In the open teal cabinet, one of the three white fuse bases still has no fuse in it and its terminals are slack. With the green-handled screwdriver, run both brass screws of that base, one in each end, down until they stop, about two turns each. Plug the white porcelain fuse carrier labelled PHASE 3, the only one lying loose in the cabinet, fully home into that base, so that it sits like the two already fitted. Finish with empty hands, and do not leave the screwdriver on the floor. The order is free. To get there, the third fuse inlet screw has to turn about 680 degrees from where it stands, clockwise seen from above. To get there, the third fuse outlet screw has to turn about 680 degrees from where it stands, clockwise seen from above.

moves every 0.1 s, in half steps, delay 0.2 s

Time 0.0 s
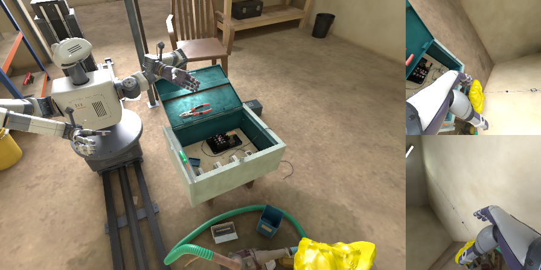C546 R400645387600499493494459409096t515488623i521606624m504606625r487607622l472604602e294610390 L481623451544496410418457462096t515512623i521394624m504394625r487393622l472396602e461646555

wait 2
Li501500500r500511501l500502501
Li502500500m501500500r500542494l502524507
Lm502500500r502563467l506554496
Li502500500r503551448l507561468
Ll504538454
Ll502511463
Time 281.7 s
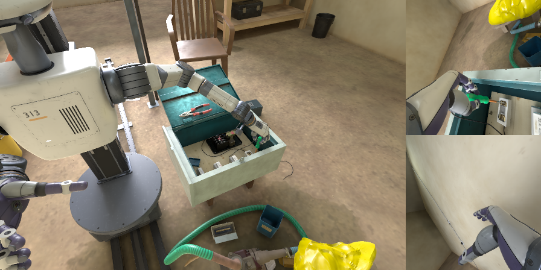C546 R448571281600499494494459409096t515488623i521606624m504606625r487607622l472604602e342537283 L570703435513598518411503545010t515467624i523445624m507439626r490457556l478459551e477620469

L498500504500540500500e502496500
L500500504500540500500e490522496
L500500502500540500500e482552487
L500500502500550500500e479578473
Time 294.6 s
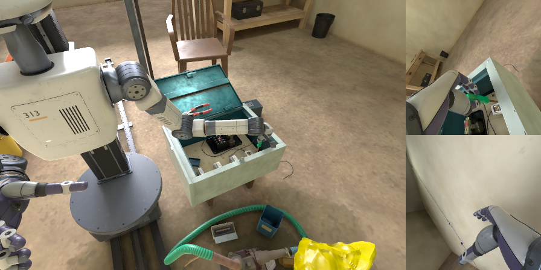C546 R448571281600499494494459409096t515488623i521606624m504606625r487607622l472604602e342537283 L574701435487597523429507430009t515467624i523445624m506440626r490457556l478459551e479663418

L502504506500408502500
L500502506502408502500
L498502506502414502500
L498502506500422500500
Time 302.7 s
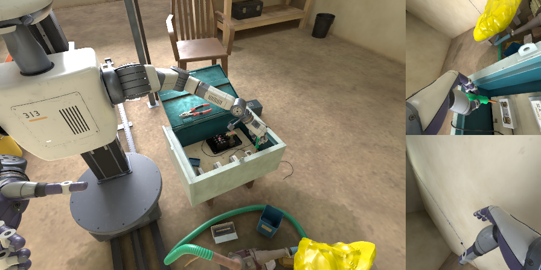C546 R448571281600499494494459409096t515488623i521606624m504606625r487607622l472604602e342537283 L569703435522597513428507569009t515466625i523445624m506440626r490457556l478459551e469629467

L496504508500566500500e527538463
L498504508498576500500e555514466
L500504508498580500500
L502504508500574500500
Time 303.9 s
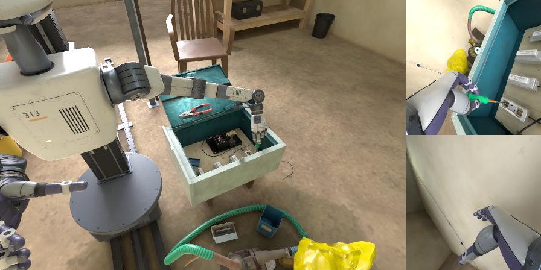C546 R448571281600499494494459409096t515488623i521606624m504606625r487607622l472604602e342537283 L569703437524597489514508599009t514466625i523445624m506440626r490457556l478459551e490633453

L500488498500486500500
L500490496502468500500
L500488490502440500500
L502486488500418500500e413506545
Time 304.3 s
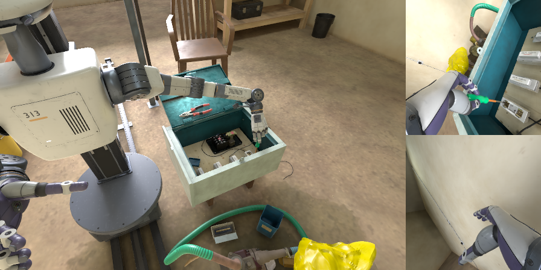C546 R448571281600499494494459409096t515488623i521606624m504606625r487607622l472604602e342537283 L569701437524597491507507599009t514466625i523445624m506440626r490457556l478459551e488633455

L504488488500412500500e423498540
L504494488500416500500e437512520
L504498488500430498500e450534495
L504498490500444498500e464538485
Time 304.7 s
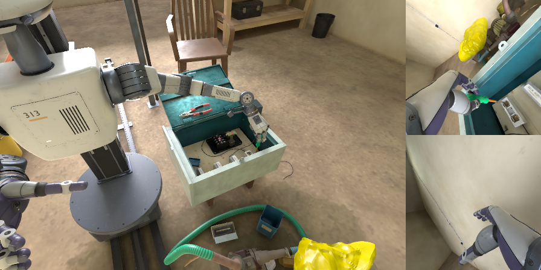C546 R448571281600499494494459409096t515488623i521606624m504606625r487607622l472604602e342537283 L569699435523597508448505585009t514466625i523445624m506440626r490457556l478459551e470635463

L504498494500464498500e482522489
hold
hold
hold
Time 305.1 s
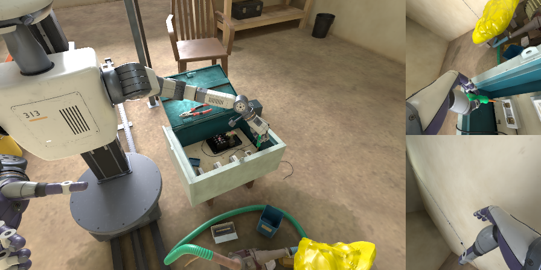C546 R448571281600499494494459409096t515488623i521606624m504606625r487607622l472604602e342537283 L570699434521597515426506567009t514466625i523445624m506440626r490457556l478459551e465640461

L502500498500484500500
L502502496500466500500
L504502494500446500500
L506502494500430500500e484578430
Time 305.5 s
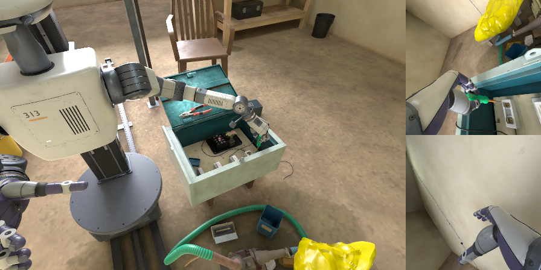C546 R448571281600499494494459409096t515488623i521606624m504606625r487607622l472604602e342537283 L570699434519597517419506559009t514466625i523445624m506440626r490457556l478459551e464642460

L508502494500414500500
L510504496500406500500
L510502498502402500500
L510502498502402502500
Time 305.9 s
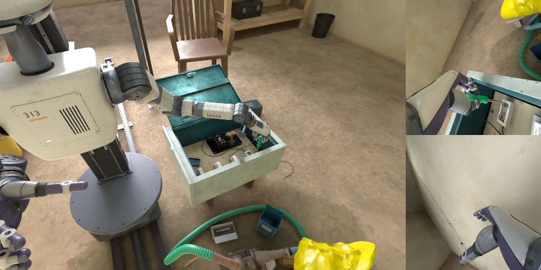C546 R448571281600499494494459409096t515488623i521606624m504606625r487607622l472604602e342537283 L571700433507597523400506506009t514466625i523445624m506440626r490457556l478459551e463658442

L510502500500400502500e567524392
L510504502502400502500e579504402
L510502506502400502500e587488411
L508502506500400502500e594472417
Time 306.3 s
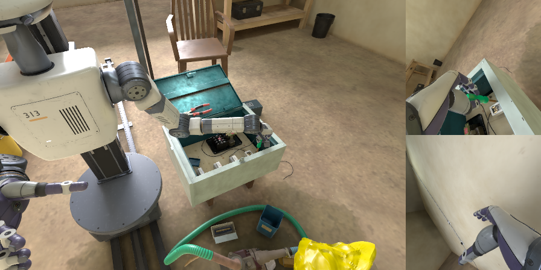C546 R448571281600499494494459409096t515488623i521606624m504606625r487607622l472604602e342537283 L573700433492597522415505447009t514466625i523445624m506440626r490457556l478459551e472664425

L506502508500400502500e598456431
L504504510500402502500
L502502510500404502500
L500502510500410502500
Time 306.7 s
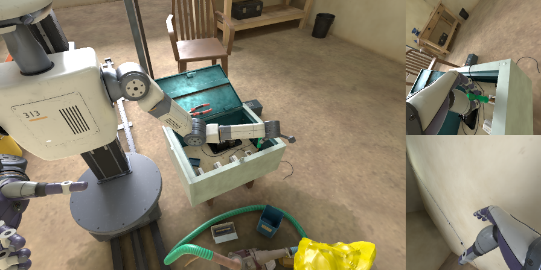C546 R448571281600499494494459409096t515488623i521606624m504606625r487607622l472604602e342537283 L574701435478597509479505402009t514466625i523445624m506440626r490457556l478459551e495657405

L500502510500420502500
L498502508500440502500
L498498504500460500500
hold
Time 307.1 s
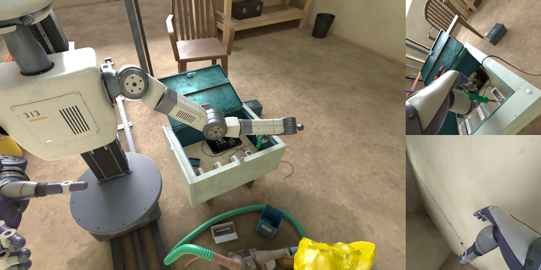C546 R448571281600499494494459409096t515488623i521606624m504606625r487607622l472604602e342537283 L574702436476597497531504405009t514466625i523445624m506440626r490457556l478459551e510643402

L500500500500494500500
hold
hold
hold
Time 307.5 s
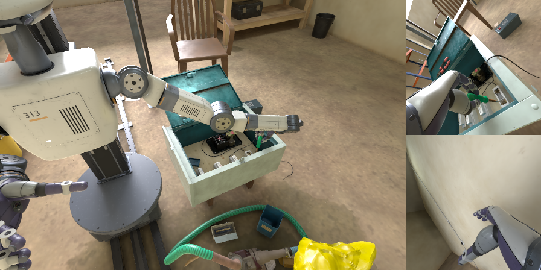C546 R448571281600499494494459409096t515488623i521606624m504606625r487607622l472604602e342537283 L573702436476597494543505410009t514466625i523445624m506440626r490457556l478459551e516634404

L496498500
L494500500
L496504500
L500506500
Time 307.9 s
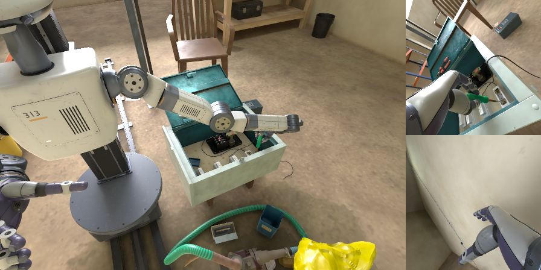C546 R448571281600499494494459409096t515488623i521606624m504606625r487607622l472604602e342537283 L573702436476597494543505410009t514466625i523445624m506440626r490457556l478459551e516634404

L500504500
L500504500
L500504500
hold
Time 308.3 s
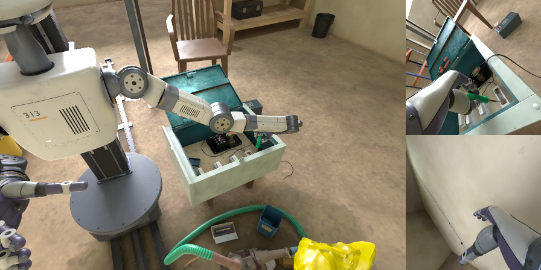C546 R448571281600499494494459409096t515488623i521606624m504606625r487607622l472604602e342537283 L572703436476597494542505410009t514466625i523445624m506440626r490457556l478459551e515635404

L500502500
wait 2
L500498500
L500496500
hold
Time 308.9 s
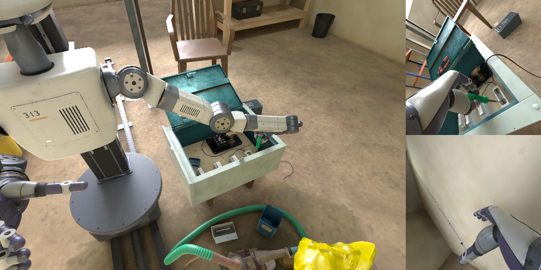C546 R448571281600499494494459409096t515488623i521606624m504606625r487607622l472604602e342537283 L573703436476597494542505410009t514466625i523445624m506440626r490457556l478459551e515635404

L502498498
L504502498
L502504500
L500504500
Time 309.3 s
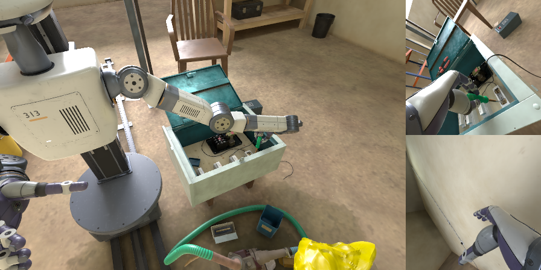C546 R448571281600499494494459409096t515488623i521606624m504606625r487607622l472604602e342537283 L573703436476597494542505410009t514466625i523445624m506440626r490457556l478459551e515635404

hold
hold
hold
L500502500500514500500
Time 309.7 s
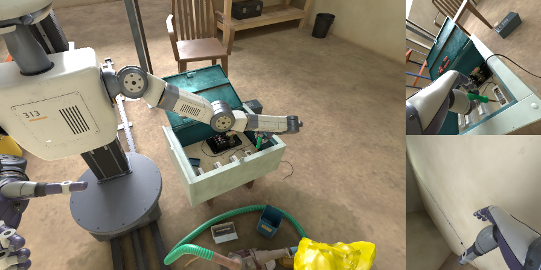C546 R448571281600499494494459409096t515488623i521606624m504606625r487607622l472604602e342537283 L573703436476597494542505410009t514466625i523445624m506440626r490457556l478459551e516633404

L502502498500530500500
L500504494500550500500
L498504494500568500500
L494502494500580500500
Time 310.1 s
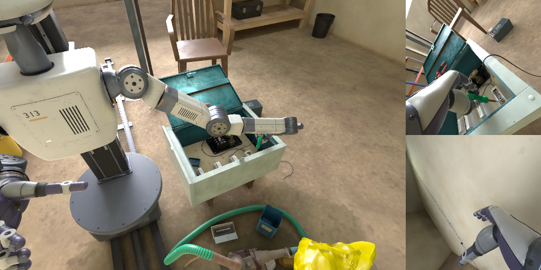C546 R448571281600499494494459409096t515488623i521606624m504606625r487607622l472604602e342537283 L574703436476597498524504403009t514466625i523445624m506440626r490457556l478459551e509643402

L494502494500584500500
L496504492500586500500
L496504494500586500500
L494502496500588500500
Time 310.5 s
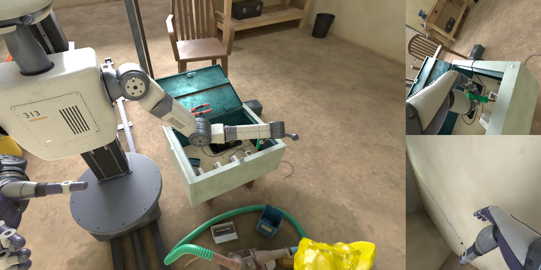C546 R448571281600499494494459409096t515488623i521606624m504606625r487607622l472604602e342537283 L573703435479597512467504406009t514466625i523445624m506440626r490457556l478459551e491659407

L492502496500588500500t501490497i499503499m500507498
L492504496500586500500e424512580
L492504498500586500500
L490504500498588500500
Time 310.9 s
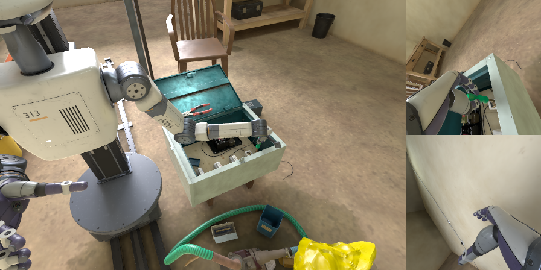C546 R448571281600499494494459409096t515488623i521606624m504606625r487607622l472604602e342537283 L572703434489597523418504443009t515466625i523445624m506440626r490457556l478459551e475665420

L492502502498588500500
L492504504498586500500
L492504504498586500500
L492502504498584500500
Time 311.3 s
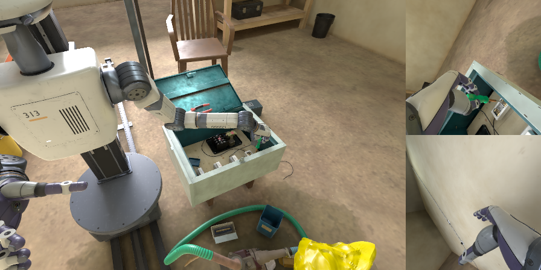C546 R448571281600499494494459409096t515488623i521606624m504606625r487607622l472604602e342537283 L571703434502597525400504493009t515466625i523445624m506440626r490457556l478459551e466662434

L494504506498580500500
L496504508498568500500
L498502506498548500500
L500502504498530500500
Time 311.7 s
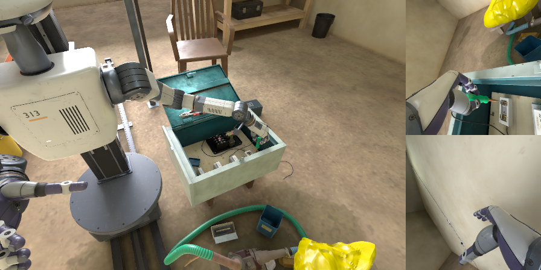C546 R448571281600499494494459409096t515488623i521606624m504606625r487607622l472604602e342537283 L570703435516597519416504554009t515466625i523445624m506440626r490457556l478459551e464645458

hold
hold
hold
L500496500
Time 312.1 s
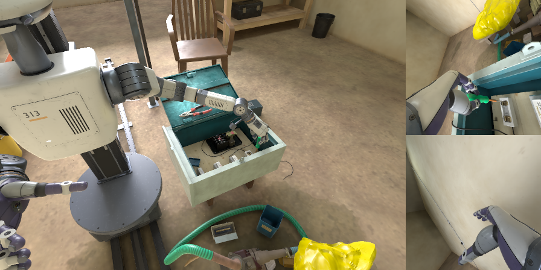C546 R448571281600499494494459409096t515488623i521606624m504606625r487607622l472604602e342537283 L570703435519597516423504564009t515466625i523445624m506440626r490457556l478459551e466641460

L500488500
L500480500500504500500t499490497m500507497
L502476498502508500500
L502484496504510498500
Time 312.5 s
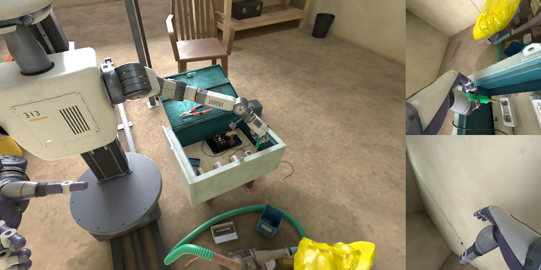C546 R448571281600499494494459409096t515488623i521606624m504606625r487607622l472604602e342537283 L570701435519597516424504565009t515466625i523445624m507440626r490457556l478459551e466640461

L502494494504510498500
hold
L500500500
hold
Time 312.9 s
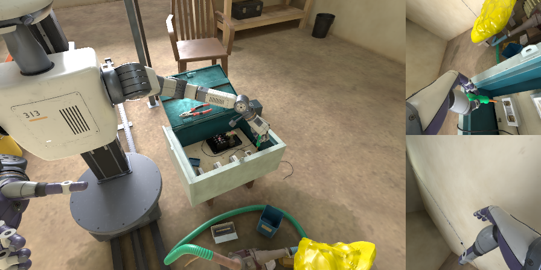C546 R448571281600499494494459409096t515488623i521606624m504606625r487607622l472604602e342537283 L570699434521596517428503569009t515466625i523445624m507440626r490457556l478459551e466638462

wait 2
L504502492504504502500
L509504482510506504500
L511506478514508504500
L509506480512508502500
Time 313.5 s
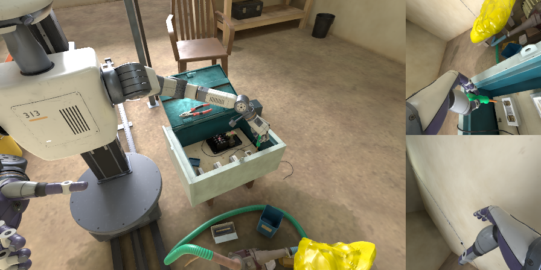C546 R448571281600499494494459409096t515488623i521606624m504606625r487607622l472604602e342537283 L571699434520596518429501571009t515466625i523445624m507440626r490457556l478459551e469637462

L504506488508510500500
L500504496502510500500
L498502500500508500500
hold
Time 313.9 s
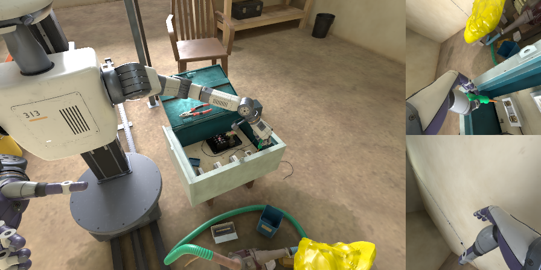C546 R448571281600499494494459409096t515488623i521606624m504606625r487607622l472604602e342537283 L572701431520595524434495575009t515466625i523445624m507439626r490457556l478459551e472636461

hold
hold
L498504500
L498506502
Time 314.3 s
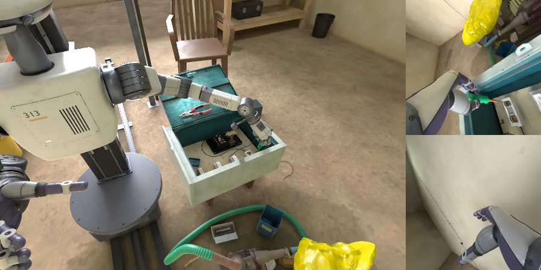C546 R448571281600499494494459409096t515488623i521606624m504606625r487607622l472604602e342537283 L572701430520595523436495577009t515466625i523445624m507439626r490457556l478459551e472636461

L498510502
L500510500
hold
Lt500490497i500502499m499508496
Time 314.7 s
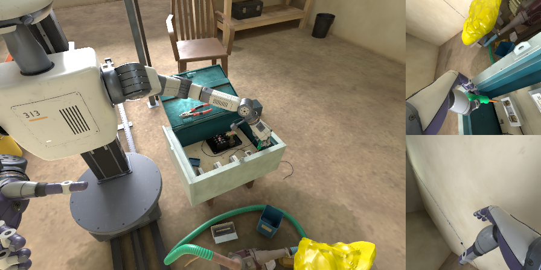C546 R448571281600499494494459409096t515488623i521606624m504606625r487607622l472604602e342537283 L572702431521595523436495577009t515466625i523445624m507439626r490457556l478459551e472637461

hold
hold
L498500502
hold
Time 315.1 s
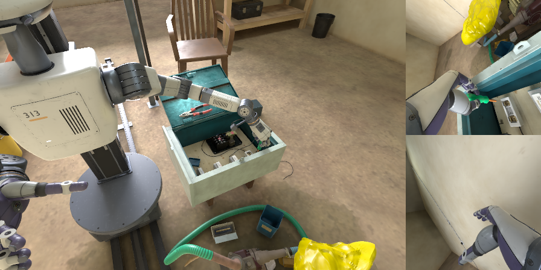C546 R448571281600499494494459409096t515488623i521606624m504606625r487607622l472604602e342537283 L572703431520595523436495577009t515467625i523445624m506440626r490457556l478459551e472637461

L498502502
L500502500
hold
L500502500
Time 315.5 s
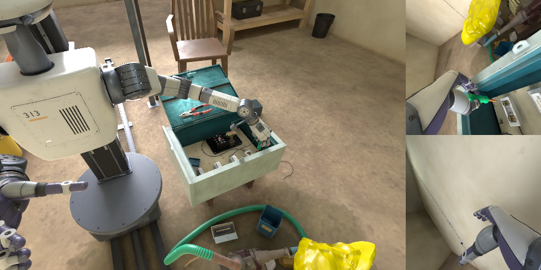C546 R448571281600499494494459409096t515488623i521606624m504606625r487607622l472604602e342537283 L572703431520595523436495577009t515467625i523445624m506440626r490457556l478459551e472637461

L500504500
hold
hold
hold
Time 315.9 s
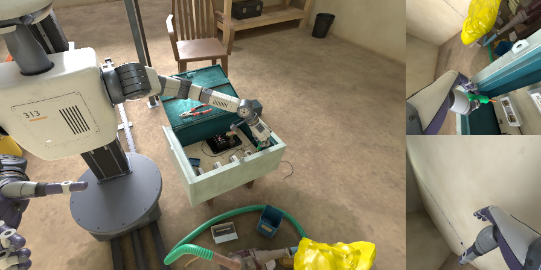C546 R448571281600499494494459409096t515488623i521606624m504606625r487607622l472604602e342537283 L572704431520595523436495577009t515467625i523445624m506440626r490457556l478459551e472637461

hold
L500494500
L500488500
L500478500
L500472500500498500500
L504474500500486500500
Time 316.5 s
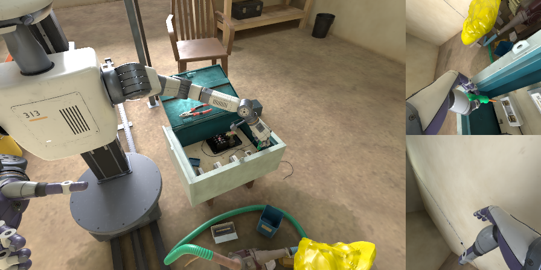C546 R448571281600499494494459409096t515488623i521606624m504606625r487607622l472604602e342537283 L572702431520595523436495577009t515467625i523445624m506440626r490457556l478459551e472636461

L506480502498470500500
L508478504496446500500
L510474506496426498500
L512470506498414496500
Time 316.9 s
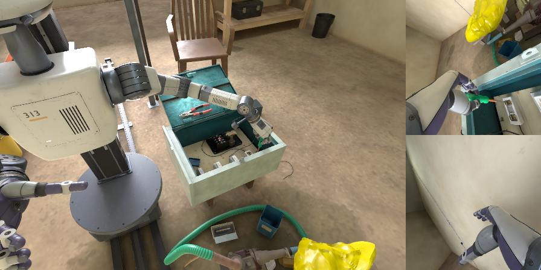C546 R448571281600499494494459409096t515488623i521606624m504606625r487607622l472604602e342537283 L572697431517595525425496566009t515467625i523445624m506440626r490457556l478459551e470638461

L510468508498410496500
L508468508498410494500
L504468508498410494500
L502468506500410496500
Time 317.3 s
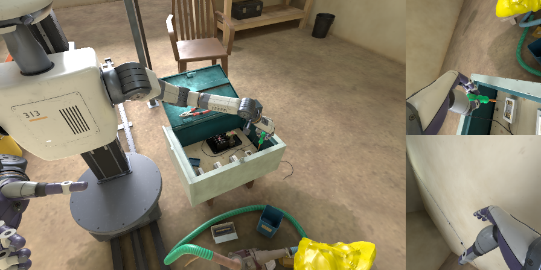C546 R448571281600499494494459409096t515488623i521606624m504606625r487607622l472604602e342537283 L574692433504596528402499520009t515467625i523445624m506440626r490457556l478459551e471647453

L502468504502410496500
L500468502502412496500
L500468502502410496500e568498436
L500468502504410496500e574486436
